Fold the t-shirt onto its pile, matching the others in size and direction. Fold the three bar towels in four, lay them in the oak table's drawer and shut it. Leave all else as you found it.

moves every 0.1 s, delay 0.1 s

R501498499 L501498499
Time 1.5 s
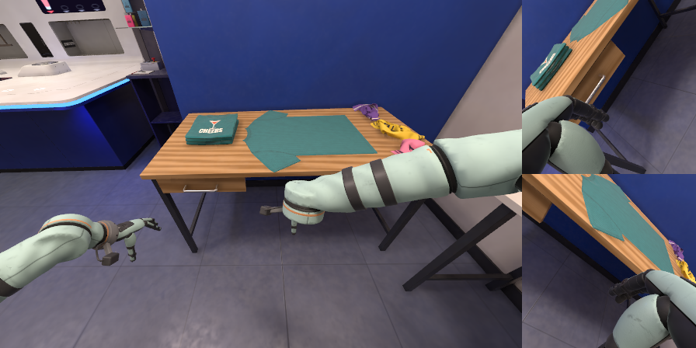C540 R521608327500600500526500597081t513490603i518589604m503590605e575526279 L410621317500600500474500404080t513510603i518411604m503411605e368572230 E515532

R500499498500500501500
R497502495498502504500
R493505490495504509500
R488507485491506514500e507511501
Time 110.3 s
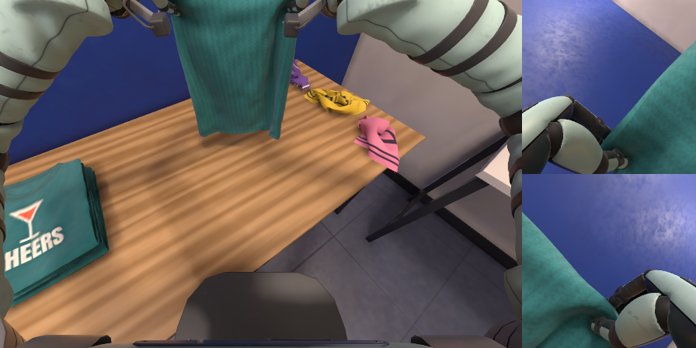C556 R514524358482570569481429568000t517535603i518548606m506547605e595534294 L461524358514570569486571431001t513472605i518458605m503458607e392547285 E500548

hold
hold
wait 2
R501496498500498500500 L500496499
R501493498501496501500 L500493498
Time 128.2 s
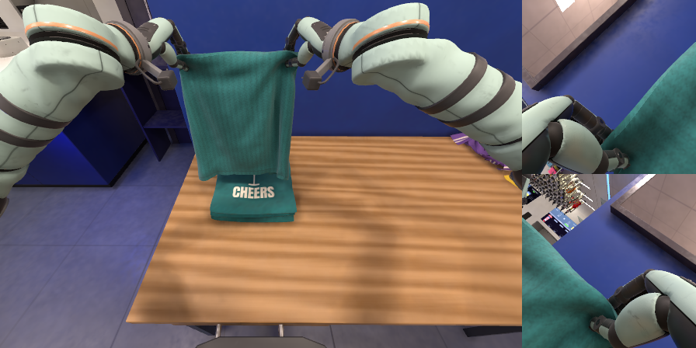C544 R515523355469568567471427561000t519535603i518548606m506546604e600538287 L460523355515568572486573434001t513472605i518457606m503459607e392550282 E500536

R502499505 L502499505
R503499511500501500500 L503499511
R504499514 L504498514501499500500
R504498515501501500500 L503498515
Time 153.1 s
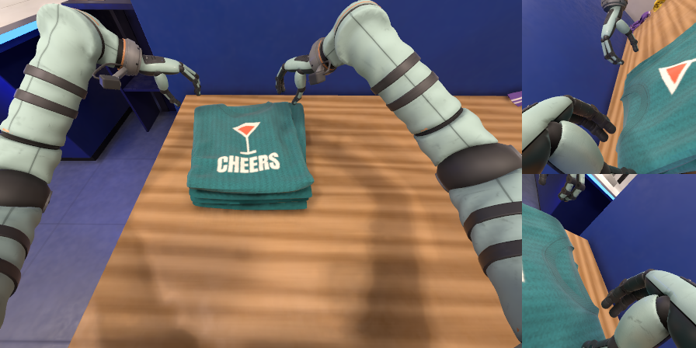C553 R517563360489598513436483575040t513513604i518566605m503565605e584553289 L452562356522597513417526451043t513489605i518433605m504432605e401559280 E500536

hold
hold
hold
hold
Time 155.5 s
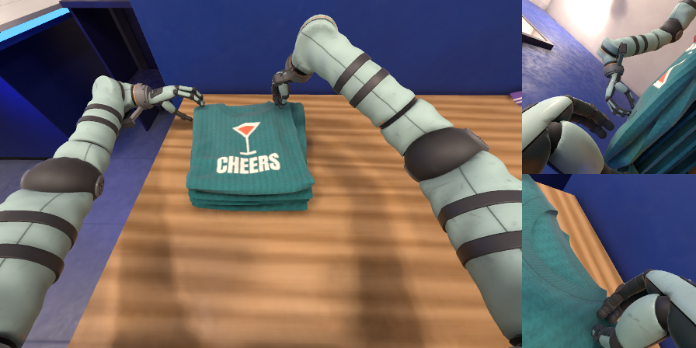C553 R513575367500600500461501592015t513527604i518553604m503556605e570550292 L452578362570571510430571490053t512494605i518428605m503428605e418562287 E500536

R500503498 L507503497
R501502499501501500500 L507502497
hold
hold
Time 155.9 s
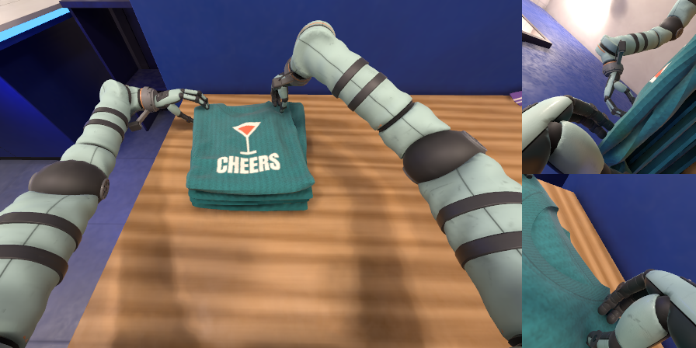C553 R513576367500600500462500593020t513524604i518555605m503556605e570551292 L454579362570571510430571490053t512494605i518428605m503428605e419563287 E500536

R501499498
L501498496
hold
Rt500499500
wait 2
R501498497
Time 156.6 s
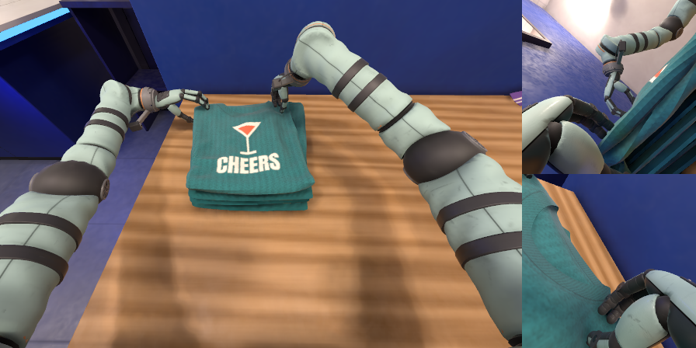C553 R513576367500600500462500593020t513523604i518556605m503556605e570551292 L454579362570571510430571490053t512494605i518428605m503428605e419563287 E500536

hold
Rt500498500
R501499499
hold
Lt500497500i500503500m500503500
R501499498 L502497496t500495500i500504500m500502500
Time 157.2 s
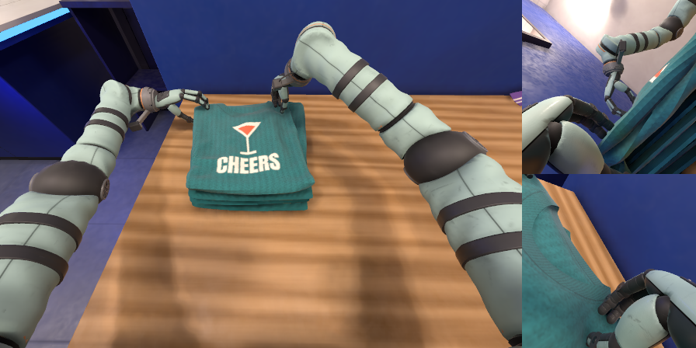C553 R513576367500600500462500593021t513522604i518556605m503556605e571551292 L454579362570571510430571490053t512494605i518428605m503428605e419563287 E500536

R501500498t500500501 Lt501484499i500511500m500505500
L502497497t500496500i500504500m500504500
R501500499 L502496497t500493499i500506500m500504500
R501501499 L503496496t501482496i500514498m500510499
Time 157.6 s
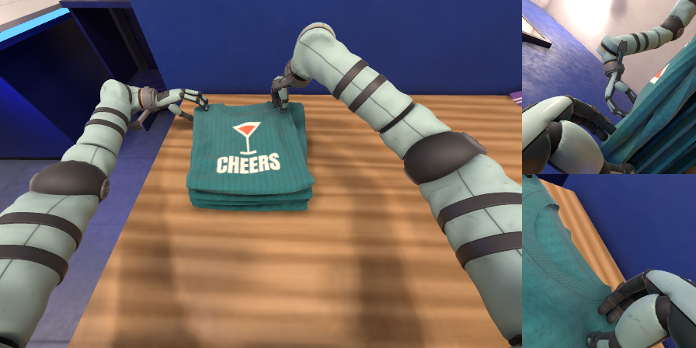C553 R514577367500600500462500593020t513523605i518556605m503556605e571551292 L455579363570571510430571490038t513485604i518435605m504433605e420563287 E500536

R501502498 Lt500497500i500504500m500505500
L502497497m500505500
R501502499m501499500 Lt500494499i500506499m500503499
L503497497t502476492i499518495m500509498
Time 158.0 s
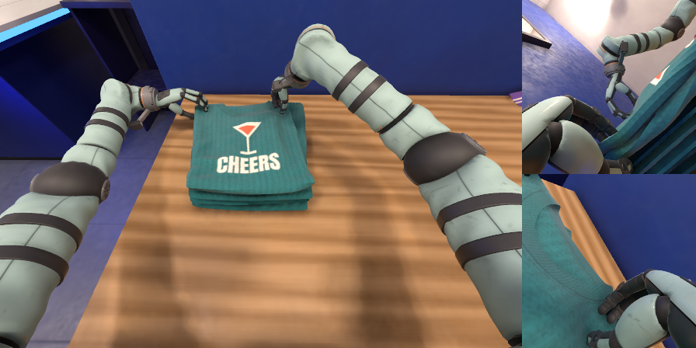C553 R514577367500600500462500593020t513524605i518556605m503556605e571552292 L455578363570571510430571490026t513479604i518441605m504439605e419563287 E500536

Lt505463482i499526490m500513496
Rt500498500i499500501 L502497498t504468483i499522490m500513496
Li499522490m500510497
L502498498t503474485
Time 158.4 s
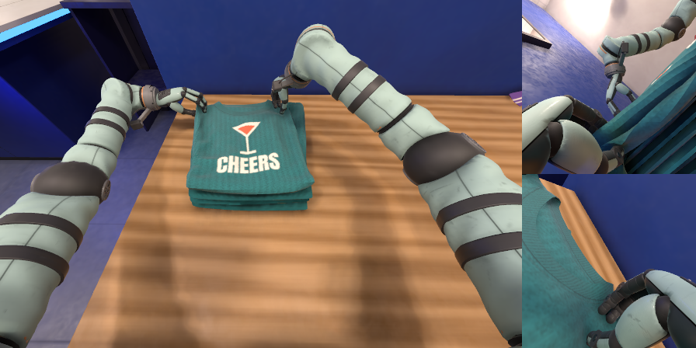C553 R513577367500600500462500593020t513523605i518556606m504556605e571552292 L456578363570571510430571490003t514464601i518449604m503448603e420563287 E500536

Rt499498500 L502497497t503474484i499523489m501509497
Rm499500500 Lt504472483i499525488m501510496
Ri500500499m499500499 Lm501511496
L502498498t504471482i499526487
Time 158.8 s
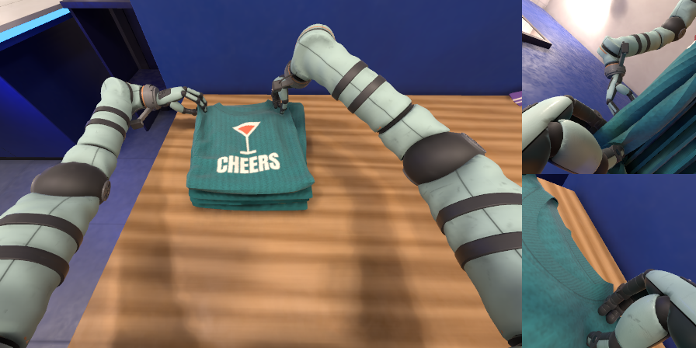C553 R513577367500600500462500593020t513523604i517555606m503556605e571552292 L456578363570571510430571490002t514464601i517449604m504449604e420564287 E500536

Li499527487
Lm500511495
Rm500500501 Lt504470481
Rt500501500m500501501 Li498527486m500512495
Rt501506498i500497499m500499500 Lt503469480i498528485
Rt501511497i500494498m500498499 Lm500512494
Rt501511497i500493498m500497499 Lt504468480
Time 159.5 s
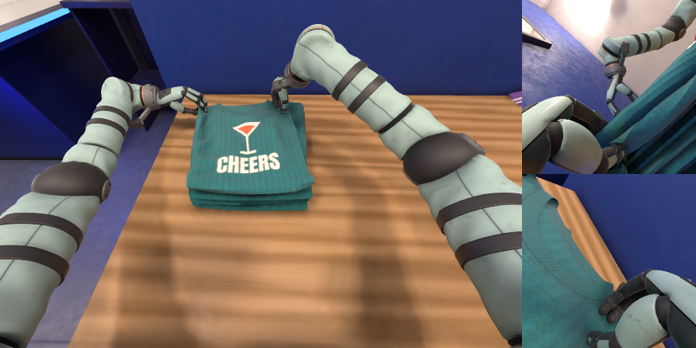C553 R514577367500600500462500593016t513526603i517554604m503555605e571552292 L456577363570571510430571490002t515465602i517450605m504451604e420564287 E500536

Rt501510498
Rt500505499 Lt504468479
Rt500502500i500499501 Lt504468479i499529485m501512494
Rt500499501i500501501m500499500
Rt500498501
Rt499497501 Lt504467479
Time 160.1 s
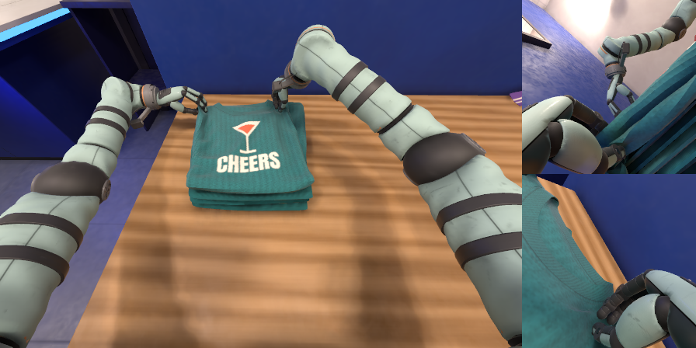C553 R514577367500600500462500593008t513532603i517550604m503554604e571552292 L456577363570571510430571490002t514465602i517450606m504451605e420564287 E500536

Rt499496501i500502501m500499501
R502500498 L501497497i499529484
R503499498i500502501 L502495497500499500500t504467478m501513493
R505499499t500496501 L503493497
R506499499 L504493497500498500500
R507500498 L505495497
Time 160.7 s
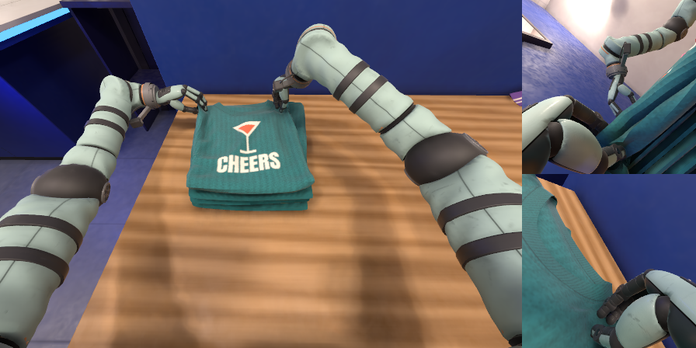C553 R515577367500600500462500593010t514530603i517552605m503554605e572552292 L457576362570571510430571489001t515465603i517450606m506451605e418566286 E500536

R507500498i500501500 L506497498
R507500498t499498501 L507498498
R508500498 L508498498501499500500
R508500498 L508499498
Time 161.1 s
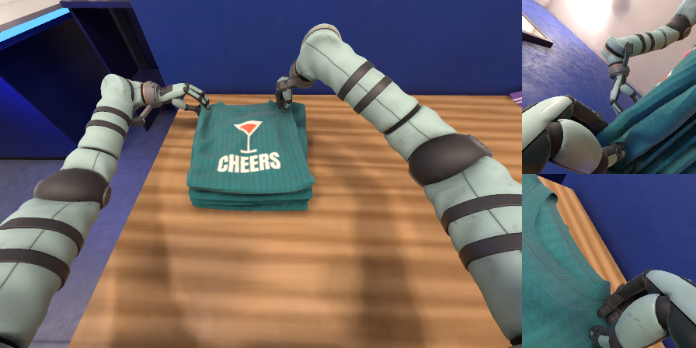C553 R517577367500600500462500593012t514529604i517552605m503554605e574552291 L459575362570571511430571488001t515465603i517450606m506451605e419568285 E500536

R508500498 L508498499500499500500
R507500498 L508498499
R506500498 L508499499
R505500499
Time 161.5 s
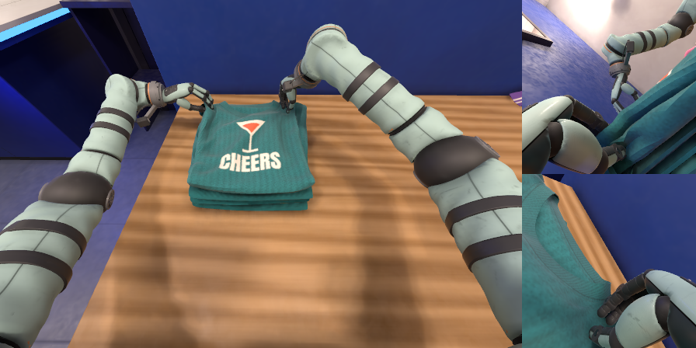C553 R519577367500600500462500593012t514529604i517553605m503554605e576553291 L462575363570571512430571488001t515465603i517450606m506451605e420569285 E500536

R503500499 L503498498
hold
hold
hold
hold
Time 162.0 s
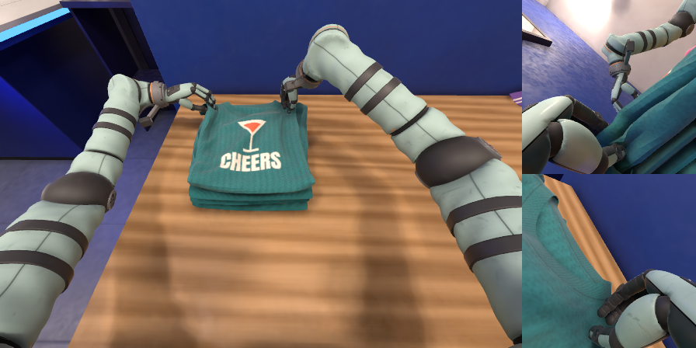C553 R520577367500600500462500593012t514529604i517553605m503554605e576553291 L463575363570571512430571488001t515465603i517450606m506451605e420569285 E500536

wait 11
R502497499500499501500 L502500498
R502495498501498501500t499498500i500501500 L502502498
R502493498503498501500t499496500i500502500m500502500 L502503498
R501492498503497501500t499495500i500503500 L502502497t504467479i498528485m498513494
R500491498503496502500t499494500i500504500m500503500 L503499497t502475486i499523489m498510495
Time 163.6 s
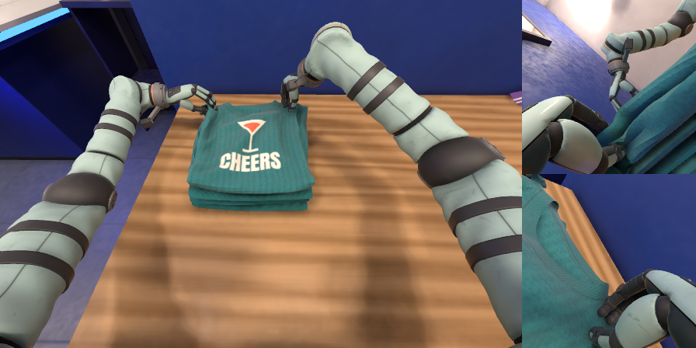C553 R520575366499600503460497591015t514527604i517554605m503554605e578553290 L463576363570571512430571488001t515465603i517450606m506451605e420570285 E500536

R500491498503497502500 L503498498t499493497i500510496m498504498
R502491498503497502500m500502500 L503497499t498509501i500497499m498496500
R502491498503496502500t500498500i500502500m500502500 L503497499t498508502i500499500m498498501
R501491498504496502500 L503496498t497514502i500493500m498492501
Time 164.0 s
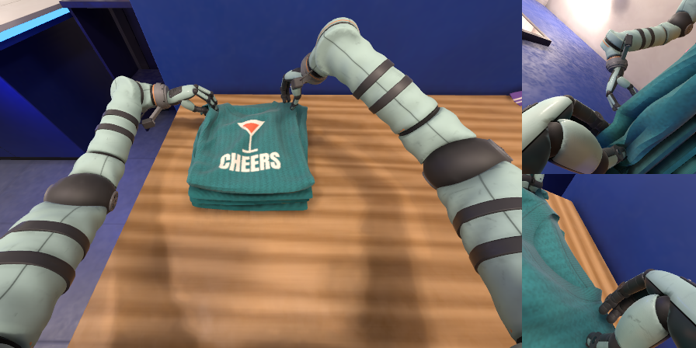C553 R520572366496600507455492589023t513522604i517557605m503557605e580553290 L464576363570571512430571488006t514468603i518449605m504449605e420569285 E500536

R502492498504496502500t500498500i500502500m500502500 L503496498t497510501i500496500m499497500
R503492498505494503500 L503497498t498515500i500493499m500493499
R505492498507492505500t500497501i500502501m500503500 L503497499t498509501i500499500m501500500
R509493497508490507500 L503497499t498513500i500495500m501494500
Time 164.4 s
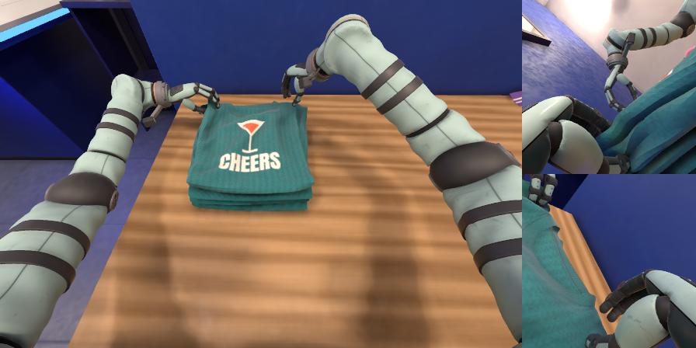C553 R521568366491599514448483584026t513520604i518559605m503559605e584555288 L465575363570571512430571488022t513478604i518443605m503443605e421569286 E500536

R512493496508489508500t500497500i500503500m500503500 L502497498t498513499i500495500m500494500
R516493496508489508500t500498500 L498498498t498513499i500495500
R518494495509489508500 L493499497m500497500
R518495495509489508500t500498500i500502500m500502500 L489499496t499508500
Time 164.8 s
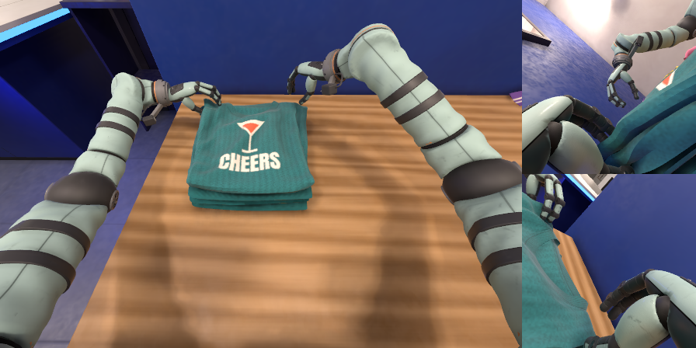C553 R526566365477594524438467571032t512517604i518562605m503562605e592561283 L465574363570571512430571488036t512487603i518438605m503438605e420569285 E500536

R518495495509490508500t500497500i500502500m500502500 L487498496t500506501
R516496496509490508500i500502500m500502500 L485498496
R514498496508490508500i500502500m500502500 L484497495t501500501
R512500496506491507500t500498500i500502500 L484495494t501494501
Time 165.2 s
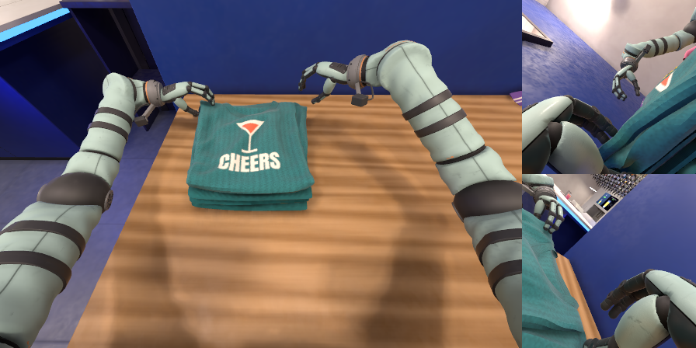C553 R533564364461586532433450555037t512515605i518564605m503564605e597568278 L459574362570571512430571488042t512492604i518438605m504437605e417568284 E500536

R510501497504493506500t500498500i500502500m500502500 L485493494t501492500
R508501497503494505500 L487492493500498501500
R508502497503495505500t500498500i500502500m500502500 L488492493499496502500
R507504497503495505500 L489491493499495502500
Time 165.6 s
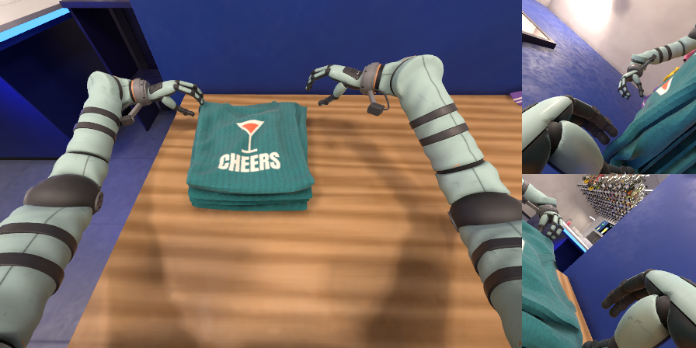C553 R538565363450580532433441544040t512513605i518566605m503566605e597572276 L452572360568572514430570486035t513485604i518438605m504437605e412570282 E500536

R507505498502494504500 L490489493500495502500e493506494
R506505498502495504500i500501500m500501500 L492489494500495503500
R506504498503496504500t501498500i500501500m500501500 L493489495499495503500
R505505498503496504500 L494488495499495502500
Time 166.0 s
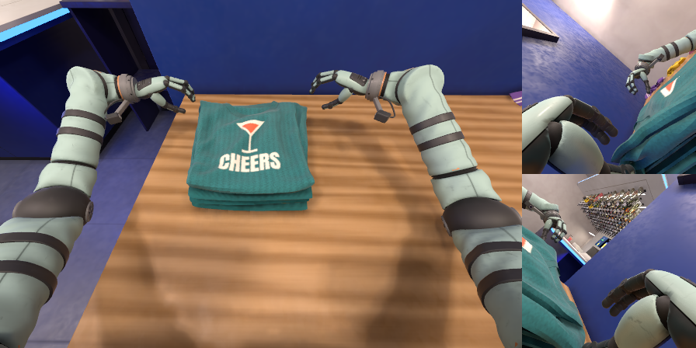C553 R540567362442575531434434537043t512512605i518567605m503567605e595576275 L448568358564575518428567480034t513485604i518438605m504437605e407572279 E500536

R504505498502496504500i500501500m500501500 L496488495500496501500
R503505498502496503500t500499500 L497490495500496501500
R502504498502497502500 L498491496500497501500
L499494497
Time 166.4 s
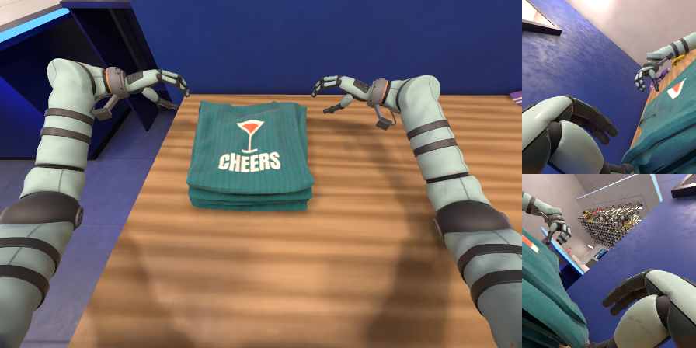C553 R542570362436571530436430530045t513510605i518568605m503568605e594578275 L446564357561576522428565474034t513485604i518438605m504437605e404573276 E500536

hold
R500499499500500500500
hold
R500498498
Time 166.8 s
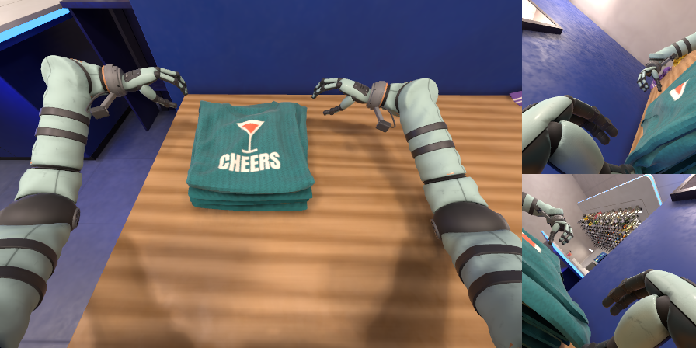C553 R542571362436571530436429530046t513510605i518568605m503568605e593578275 L446563357561576522428565474034t513485604i518438605m504437605e404573276 E500536

hold
L499499499
hold
hold
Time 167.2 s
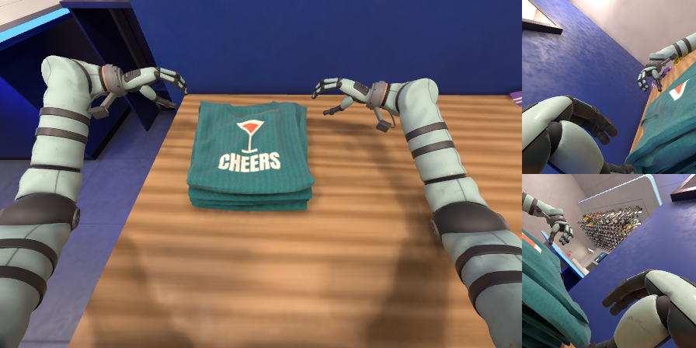C553 R542570362436571530436429530046t513510605i518568605m503568605e594578275 L446563357561576522428565474034t513485604i518438605m504437605e404573277 E500536

L500498499
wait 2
R500498499e492502504
Re479509506
Re468514508
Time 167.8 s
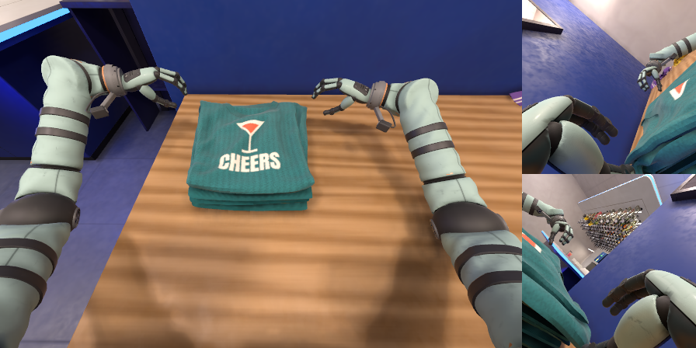C553 R542570362436571530436429529046t513510605i518568605m503568605e590580276 L445563357561576522428565474034t513485604i518438605m504437605e404573277 E500536

Re463512509
R502498500
L501498499
hold
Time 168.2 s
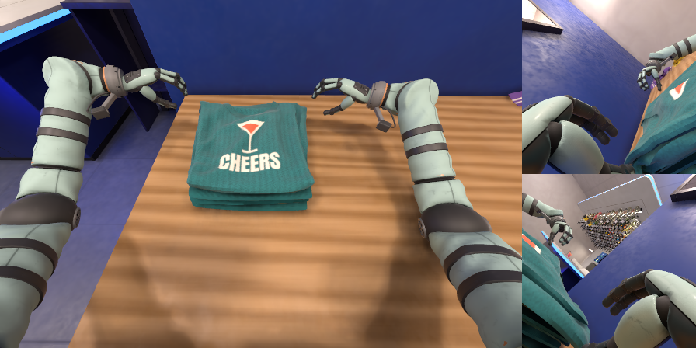C553 R543570362436571530436429530046t513510605i518568605m503568605e590581276 L446563357561576522428565474034t513485604i518438605m504437605e404573277 E500536

hold
hold
R500498499 Le499496501
Le491489498
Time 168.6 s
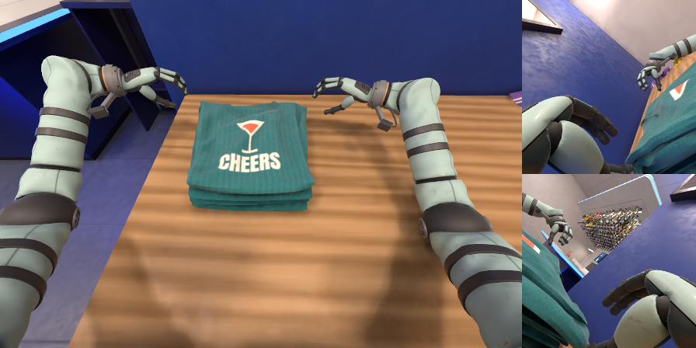C553 R543570362436571530436429530046t513510605i518568605m503568605e590580276 L446563357561576522428565474034t513485604i518438605m504437605e403572276 E500536

Le485484497
Le484481497
Le485480497
Le488479498
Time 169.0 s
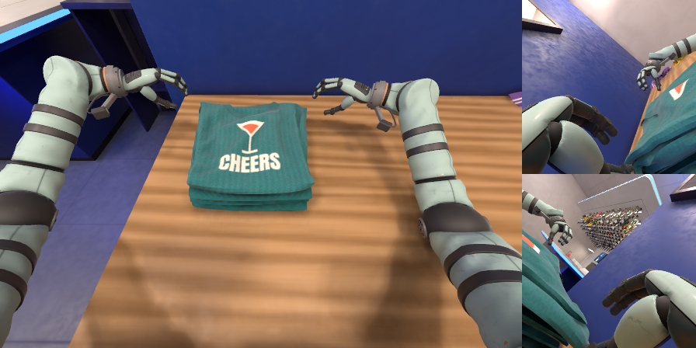C553 R542570362436571530436429530046t513510605i518568605m503568605e590580276 L446563357561576522428564474034t513485604i518438605m504437605e396565274 E500536

Le490480499
hold
Le500494502
hold
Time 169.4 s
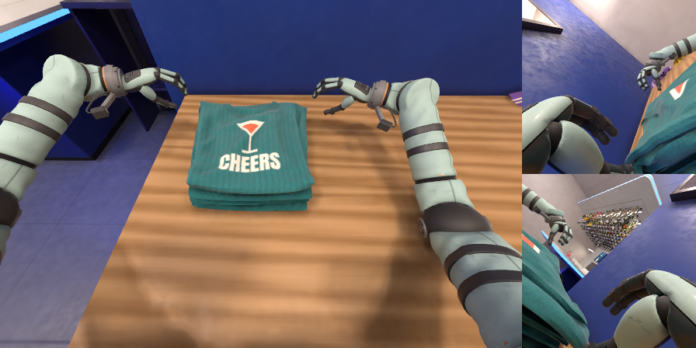C553 R542570362436571530436429530046t513510605i518568605m503568605e590580276 L446563357561576522428565474034t513485604i518438605m504437605e392559273 E500536

hold
hold
R497500500
R494501503501499500500t500503500i500497500m500497500
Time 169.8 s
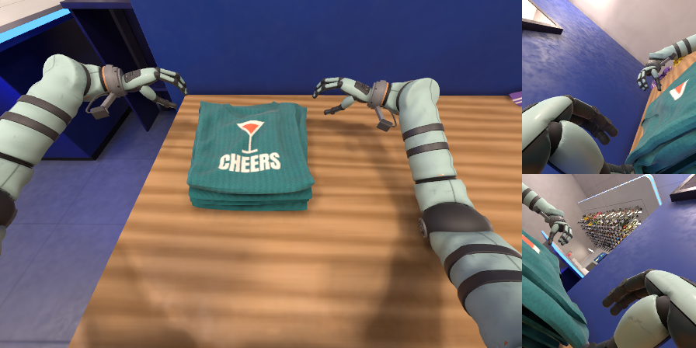C553 R542570362436571530436429530046t513510605i518568605m503568605e589580276 L446563357561576522428565474034t513485604i518438605m504437605e392558273 E500536

R493503504501497500500t500505500m500498500
R493504504500497500500t501518498i500489499m500494499
R491505504500498500500t500503500i500497500m500497500
R490506504500498500500t501513498i500491499m500494499
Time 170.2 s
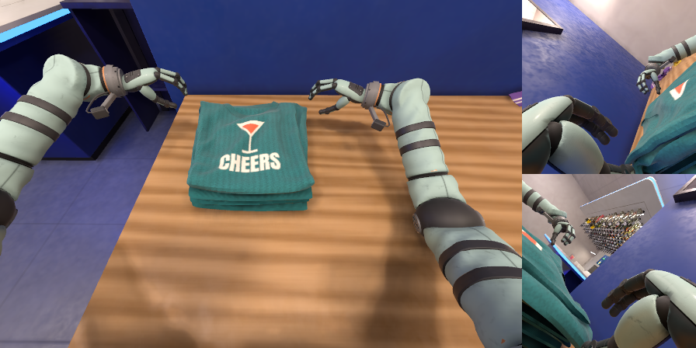C553 R539572365435570528435429527032t513519604i518562605m503565605e585579279 L446563357561576522428565474034t513485604i518438605m504437605e392558273 E500536

R491507504t499494500i500503500m501500500
R491507503m500501500
R492507502i500505501
R493506502t500496501
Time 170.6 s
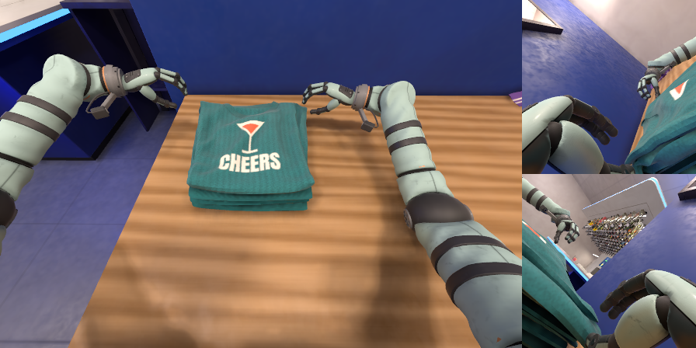C553 R535576367434570527434429526033t513517604i518562605m504563605e582579281 L446563357561576522428565474034t513485604i518438605m504437605e392558273 E500536

R493505502
R495504501t500503500i500497500m500498500
R497501500t500505499i500496499m500499500
Rt501515497i500490498m500495499
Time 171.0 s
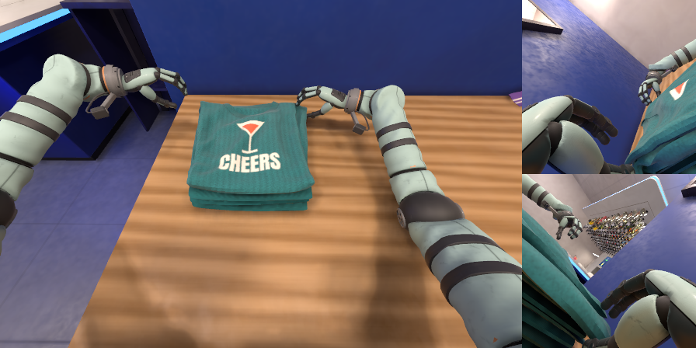C553 R532579368434571527434429526034t513516604i518563606m503563605e579579281 L446563357561576522428565474034t513485604i518438605m504437605e392558273 E500536

Rt500504500i500496500m500496500
R500497498t500502501i500497501m500496501
R499497499t499499502i500498501m500496501
R499497499t500502501i500496500m500495500
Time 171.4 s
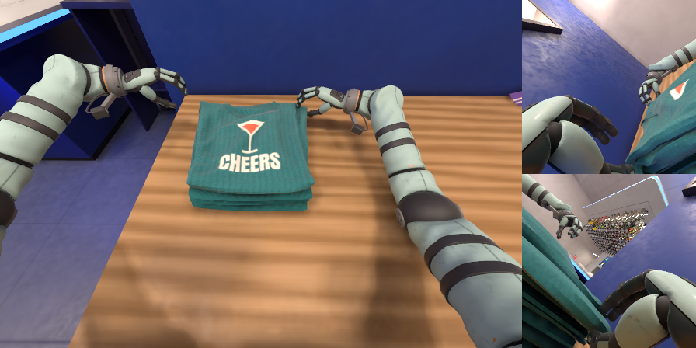C553 R532579368434571527434429526023t513522604i518557605m503559605e579579282 L446563357561576522428565474034t513485604i518438605m504437605e392558273 E500536

Rt500504500i500495500m500494500
R500497498t500506500i500495500m500494500
R500497499t500505500i500495500m500495500
R499497499t500505500i500494500m500494500
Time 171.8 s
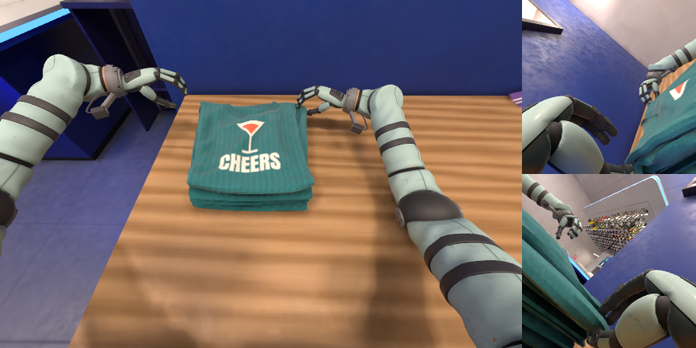C553 R531578368434571527434429526013t513527605i518552605m503552606e579578282 L446563357561576522428565474034t513485604i518438605m504437605e392558273 E500536

Rt500505500i500495500m500494500
Rt500505500i500494500m500494500
Rt500505500i500494500m500494500
Rt500506499i500493499m500494499
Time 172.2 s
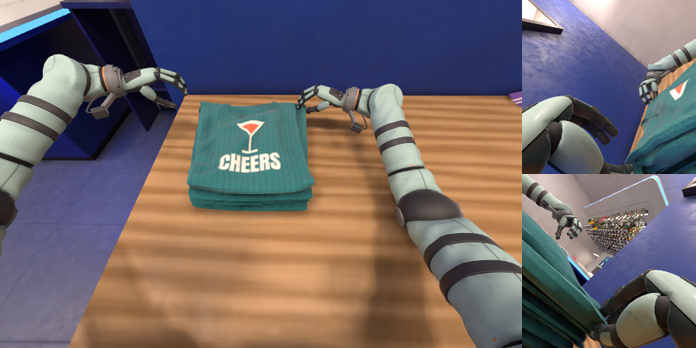C553 R531578368434571527434429526003t513531605i518546606m503546606e579578282 L446563357561576522428565474034t513485604i518438605m504437605e392558273 E500536

Rt500508499i500492498m500493499
Rt500509498i500495498m500496498
Rt502523491i498485494m501492496
Rt505538479i496475486m502487492
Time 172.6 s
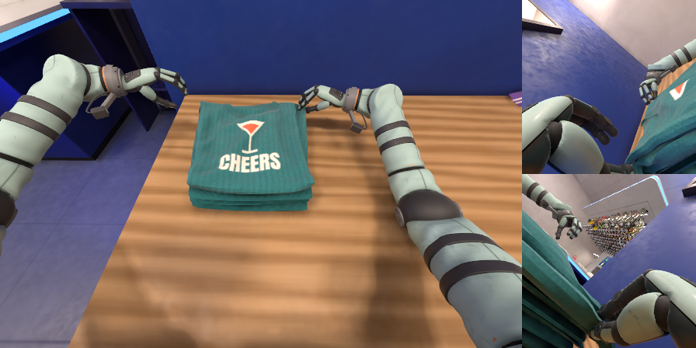C553 R531578368434571527434429526000t513532606i519543606m503542606e579578282 L446563357561576522428565474034t513485604i518438605m504437605e392558273 E500536

Rt507545470i495470481m502484490
Rt506545471m502484490
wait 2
R500498498500499499500
R499499499499498499500
R498499499499498498500
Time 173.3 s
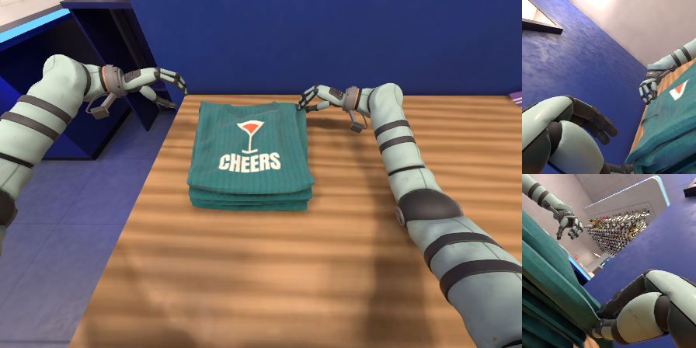C553 R531578368435571525433430525000t513532606i519543606m503542606e578577283 L446563357561576522428565474034t513485604i518438605m504437605e392558273 E500536

R497498498499497498500
R496498498499497498500
R495499499499497497500
R495499499499496497500
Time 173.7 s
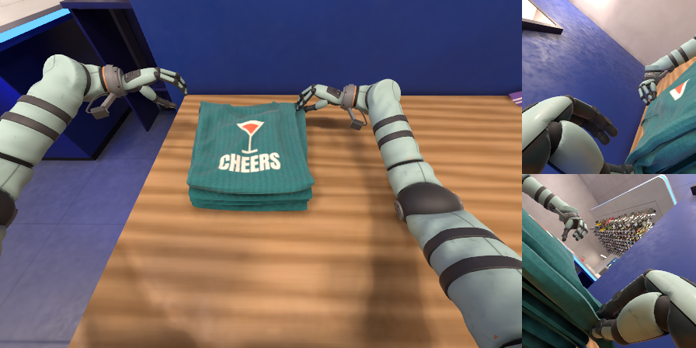C553 R529578368436574521430433523000t513532606i519543606m503542606e577574285 L446563357561576522428565474034t513485604i518438605m504437605e392558273 E500536

R494499499499496497500t507544471
R492499499499497497500
R492499498499497496500
R492499498499497496500
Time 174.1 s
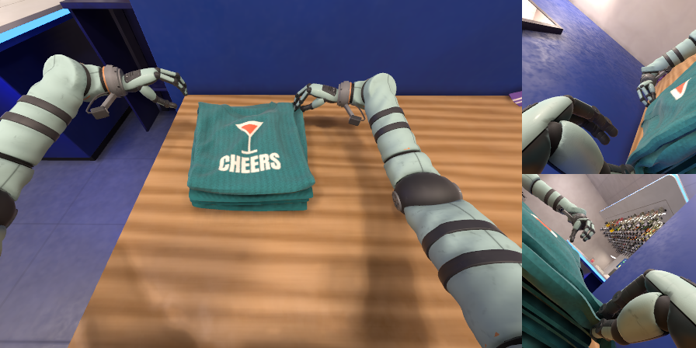C553 R526578369439577517425437520000t513532606i519543606m503541606e574569287 L446563357561576522428565474034t513485604i518438605m504437605e392558273 E500536

R492499498499497496500
R492499498499497497500
R492499498499497497500
R492499498500498497500
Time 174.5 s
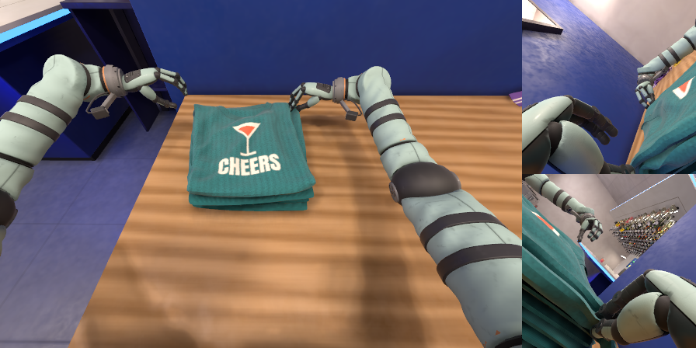C553 R523579369442581513421441518000t513532606i519543606m503541605e571564289 L446563357561576522428565474034t513485604i518438605m504437605e392559273 E500536

R493499498500499498500
hold
hold
hold
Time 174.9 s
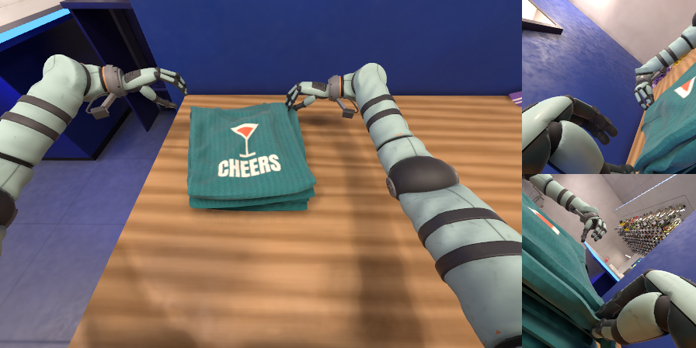C553 R522578369444582512420442517000t513532606i519543606m503541605e569563290 L446563357561576522428565474034t513485604i518438605m504437605e392559273 E500536

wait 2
L499498499499497501500
L497498498499494502500e497503497
L497498498499493503500
L497498499498492503500e497504496
